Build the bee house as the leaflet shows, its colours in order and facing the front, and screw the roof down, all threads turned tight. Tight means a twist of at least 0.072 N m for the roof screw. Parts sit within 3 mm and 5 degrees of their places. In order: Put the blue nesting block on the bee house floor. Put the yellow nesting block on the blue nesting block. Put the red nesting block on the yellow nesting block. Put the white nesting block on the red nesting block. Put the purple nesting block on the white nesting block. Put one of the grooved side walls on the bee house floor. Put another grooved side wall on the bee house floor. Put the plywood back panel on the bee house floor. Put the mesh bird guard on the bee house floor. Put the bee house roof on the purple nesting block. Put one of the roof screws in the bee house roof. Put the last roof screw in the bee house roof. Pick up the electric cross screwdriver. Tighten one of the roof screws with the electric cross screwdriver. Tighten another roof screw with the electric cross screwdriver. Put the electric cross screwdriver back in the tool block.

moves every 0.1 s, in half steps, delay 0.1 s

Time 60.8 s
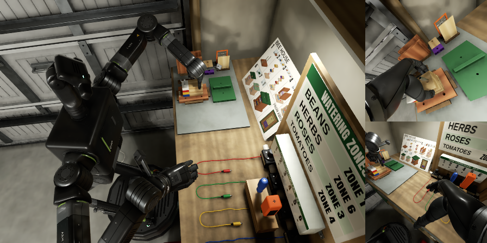C554 R481685334483587547594500534096t515488623i521606624m504606625r487607622l472604602e420674247 L503724475500600500510500401052t515487624i524420625m507420625r490458556l478458551e448652498

Lt500501500i500498500m500498500
Lt500506500i500494500m500494500r500500501l500501501
Lt500509500i500491500m500491500r500501504
Lt500506500i499494500m499494500l501502505
Lt500502500m499498500r500501507l501501504
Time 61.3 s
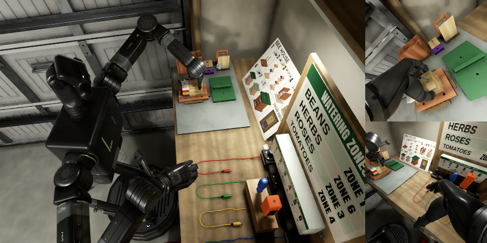C554 R481685334483587547594500534096t515488623i521606624m504606625r487607622l472604602e420674247 L503724475500600499511499401064t515493625i525414626m507414626r490459557l478459551e448652498

Ll501502504
Lr500500504l501502503
Lt500499500r500500502l501501503
Lr500500502
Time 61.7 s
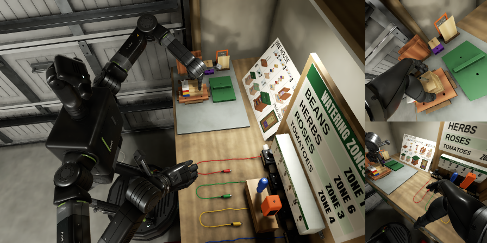C554 R481685334483587547594500534096t515488623i521606624m504606625r487607622l472604602e420674247 L503724475500600499511499401069t515495624i524411625m506411626r490460564l479462557e448652498

hold
Ll500499501
L500488500
L500470500
L502446504499500502500l500500501
L504424511499500504500
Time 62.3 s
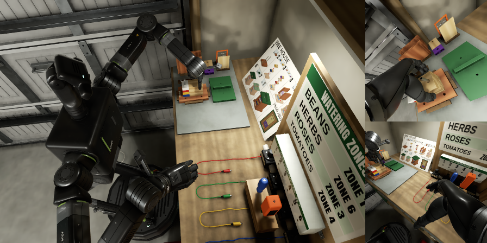C554 R481685334483587547594500534096t515488623i521606624m504606625r487607622l472604602e420674247 L503721475500600499511499401069t515495624i524411625m506411626r490460566l479461559e448651498

L515430532494502511500
L532462563490502520500e498494499
L545500586485502526500e512506494
L550526595485502529500
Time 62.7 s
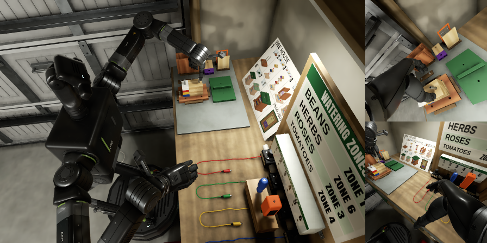C554 R481685334483586547594500534096t515488623i521606624m504606625r487607622l472604602e420674247 L506710481493600496510496401069t515495624i524411625m506411626r490460566l479461560e445649498

L545548586487502523500
L539566574492502517500
L530578559e529554495
L521582547500500503500
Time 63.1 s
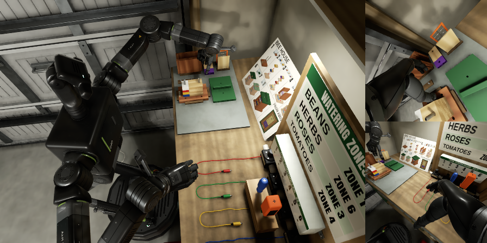C554 R481685334483587547594500534096t515488623i521606624m504606625r487607622l472604602e420674247 L514718498476596486510488401068t515495624i524411625m506411626r490460566l479461560e452654495

L516576535500500500500e517554501
L512558524e514540498
L505534514e503526502
L501514506
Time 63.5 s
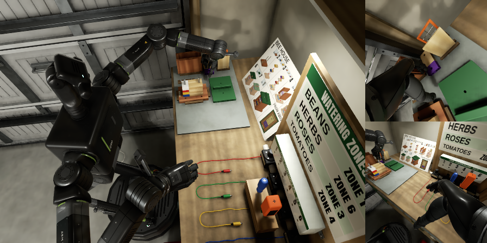C554 R481685334483587547594500534096t515488623i521606624m504606625r487607622l472604602e420674247 L518732506474596485510488401068t515495624i524411625m506411626r490460566l479461560e456664495

hold
hold
L498498499
hold
L498502499
